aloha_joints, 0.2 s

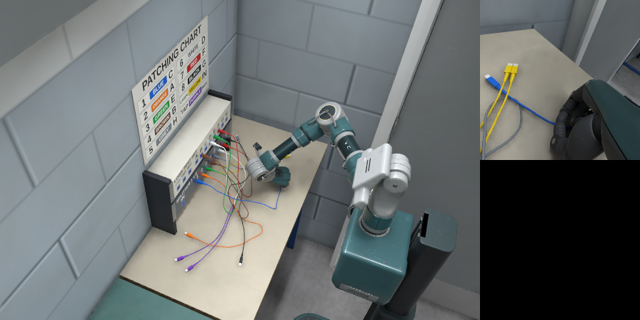R joints 97 55 -130 101 -102 100 23, 423 -404 -3, 18 -36 -92, -85 -53 4, 0, tips 18 40 106, 19 51 108, 7 44 71, -10 40 62, -21 39 57. Torso joints 635. Base. Camera 145 774 1345, 25 -65 -72, -92 -39 4
[1.699, 0.962, -2.276, 1.758, -1.785, 1.739, 0.397, 0.00, 0.018, 0.040, 0.106, 0.019, 0.051, 0.108, 0.007, 0.044, 0.071, -0.010, 0.040, 0.062, -0.021, 0.039, 0.057, 0.635, 0.000, 0.000, 0.000]

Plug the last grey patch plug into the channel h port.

[1.698, 0.957, -2.265, 1.829, -1.770, 1.751, 0.413, 0.00, 0.018, 0.043, 0.105, 0.020, 0.046, 0.106, 0.007, 0.044, 0.069, -0.010, 0.040, 0.060, -0.020, 0.040, 0.054, 0.635, 0.000, 0.000, 0.000]
